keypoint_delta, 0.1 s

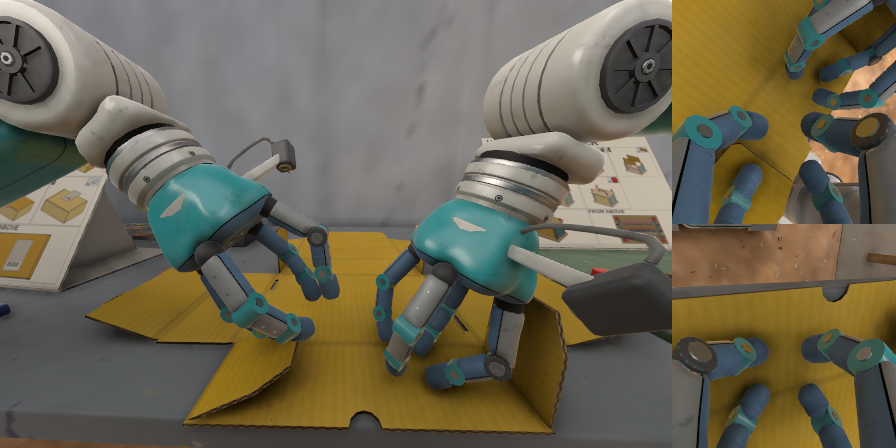R 64 141 162, -40 92 1, -64 -29 71, 31, tips 0 -22 123, 23 0 123, 0 22 123, -22 0 123. L -26 101 166, 67 74 0, 74 -67 -4, 40, tips 0 23 123, 22 0 123, 0 -30 125, -23 0 124. Base. Head 0 12. Camera 162, 0 21 98, 100 0 0

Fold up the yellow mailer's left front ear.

R500514500506503490490496509t500487504i500500500m500500500r483500505 L504463501485517490489504509t500500500i500500500m500502499r500500500 B500500500
